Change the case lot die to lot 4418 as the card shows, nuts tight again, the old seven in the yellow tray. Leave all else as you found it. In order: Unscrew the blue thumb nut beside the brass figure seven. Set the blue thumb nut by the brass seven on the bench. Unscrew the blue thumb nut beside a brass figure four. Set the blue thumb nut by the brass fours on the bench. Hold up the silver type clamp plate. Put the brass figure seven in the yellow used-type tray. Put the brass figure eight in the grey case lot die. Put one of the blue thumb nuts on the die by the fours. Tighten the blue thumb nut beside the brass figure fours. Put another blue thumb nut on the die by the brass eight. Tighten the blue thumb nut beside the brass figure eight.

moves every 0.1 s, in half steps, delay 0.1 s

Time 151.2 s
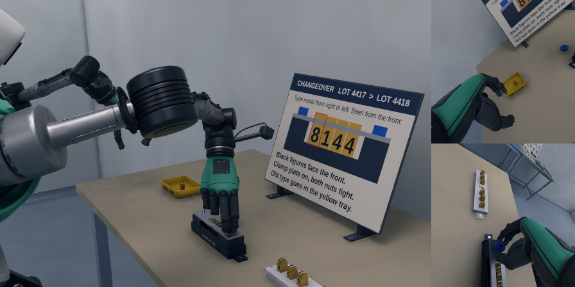C515 R503609495500600500499500400021t515528624i524566626m506563625r490543556l478542551e477535446 L444584574500600499412500452050t515486624i523420626m506421625r490460566l479461559e354560609

R500500500500434498500t500499500i499502500m500502500
R500500500500398498500t500498500i500504500m500504500e494472455
R498498500500378498500i500502500
R498496500499372498500e488472421
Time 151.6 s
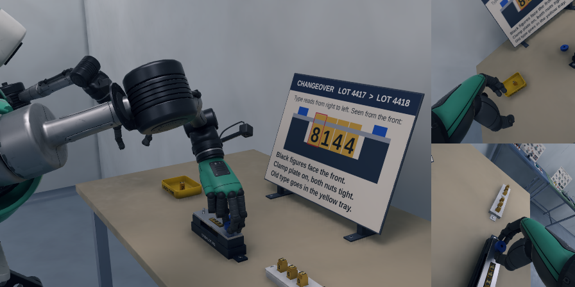C515 R503610495500600500549500413026t515526624i523569626m506567625r490543556l478542551e477532441 L444584574500600499412500452050t515486624i523420626m506421625r490460566l479461559e354560609

R498498500500372500500t500498500r500499502l500499501e489500397
R498500500500372500500m500501500r500498506l501498505
R498500500500372498500i501500500r500499504l500499504e479548370
R498498500502372499500r500499503l500499503
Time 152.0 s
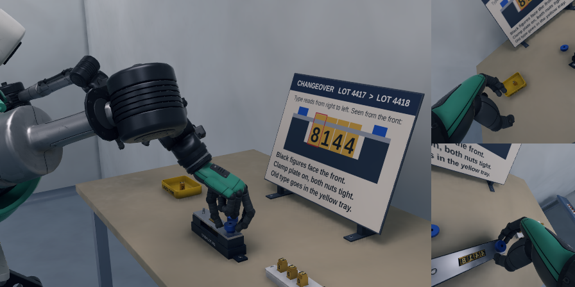C515 R503609495499600499599501483029t515525624i523569626m506568625r490541560l479540554e474530422 L444584574500600499412500452050t515486624i523420626m506421625r490460566l479461559e354560609

R498498500502380499500r500498503l500500502
R500496500502390499500r500498503
R500498500502398499500r500500502l500500502e468520443
R502498500502408499500r500500502
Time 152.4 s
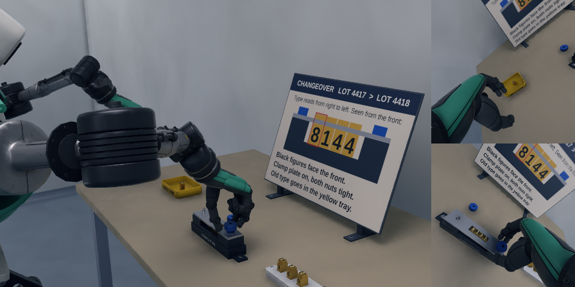C515 R502609495500600498580501560030t515524624i524569626m506569625r490539563l478540556e468539400 L444584573500600499412500452050t515486624i523420626m506421625r490460566l479461559e354560609

R504498499504418499500l500500502
R504498499502422500500r500500502
R506500499502422500500l501500501
R504498501502418500500
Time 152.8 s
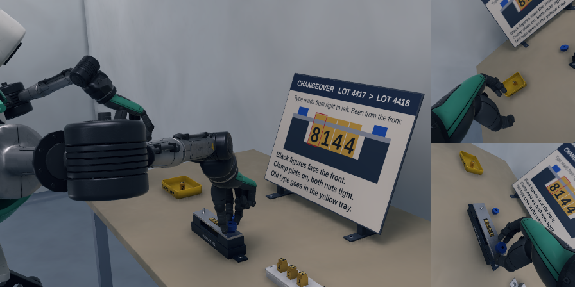C515 R503609495500600499533501594030t515524624i524569626m506569625r490540565l478540559e465542395 L444584574500600499412500452050t515486624i523420626m506421625r490460566l479461559e354560609

R502500499500416500500l501499501
R502500499500404500500
R502500500498392500500
R501500502500382500500e545512589
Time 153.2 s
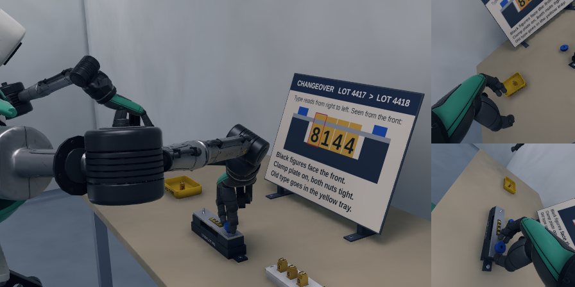C515 R503609495500600500472501596030t515524624i524569626m506569625r490540566l479539560e469545401 L444584573500600500412500452050t515486624i523420626m506421625r490460566l479461559e354560609

R500500502500374500500
R500500500498372500500e538504618
R500500500498370500500
R500500500497370497500e517494619
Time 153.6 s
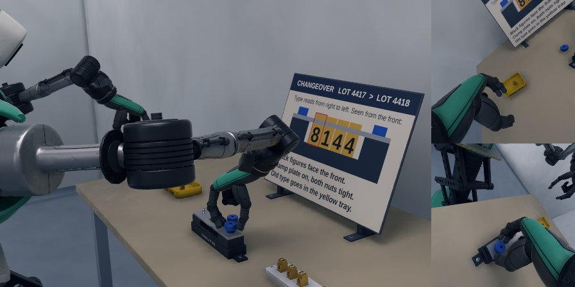C515 R503609495500600501409500541030t515524624i524569626m506569625r490540566l479539560e477547420 L444584574500600500412500452050t515486624i523420626m506421625r490460566l479461559e354561609

R498502500497370497500
R500498500497372497500e501486591
R500500498497374497500
R502498499495410497500
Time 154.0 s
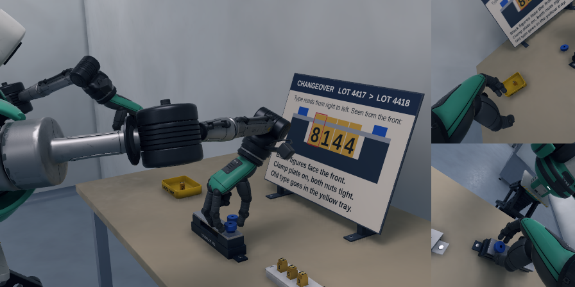C515 R503609495500600502410500455030t515524624i524569626m506569625r490540566l479539560e480546440 L444584574500600499412500452050t515486624i523420626m506421625r490460566l479461559e354560609

R500498498496458499500
hold
hold
R502500500499500498500
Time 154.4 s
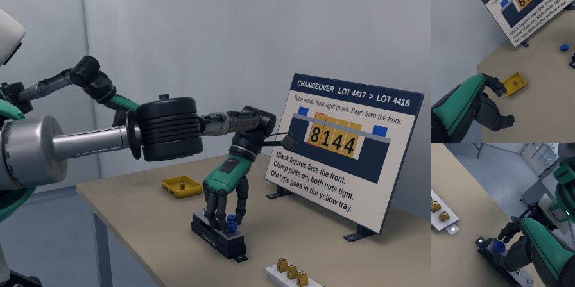C515 R503609495499600501427500432030t515524624i524569626m506569625r490540566l479539560e479545445 L444584574500600499412500452050t515486624i523420626m506421625r490460566l479461559e354560609

hold
hold
R498500500500502500500t500504500i500495500m500496500
R498500500500504500500t500505500i500494500
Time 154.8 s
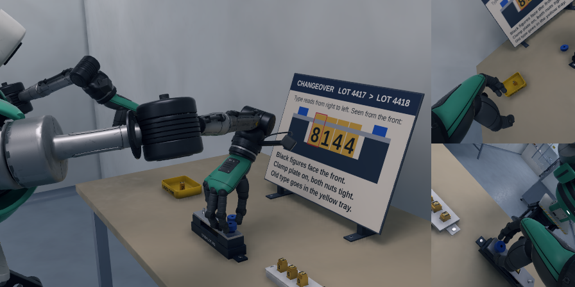C515 R503609495500600500427500432030t515524624i524569626m506569625r490540566l479539560e479545445 L444584574500600499412500452050t515486624i523420626m506421625r490460566l479461559e354560609

R500500500500508500500i500494499m500496500
R500498500500510500500t500504500i500494499m500496500
R500498500500520500500t500499500i500499500m500496501
R500498500500534500500t500501500i499499500m500501500
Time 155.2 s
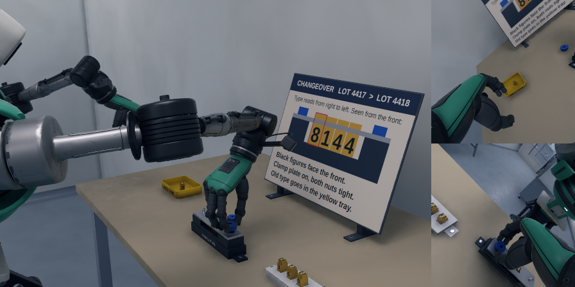C515 R503609495500600500423500436021t515528625i525564626m506564625r490540566l479539560e479546445 L444584574500600499412500452050t515486624i523420626m506421625r490460566l479461559e354560609

R500500500502570500500t501511497i498494498m500497498r500501499l500500499e503504472
R500500500502604500500t502522493i498489496m500491495r500500497l500500497
R500498500501624502500t503528489i498485494m500487494e498504419
R500498500501628502500t503527490i498485495r500500497l501500497
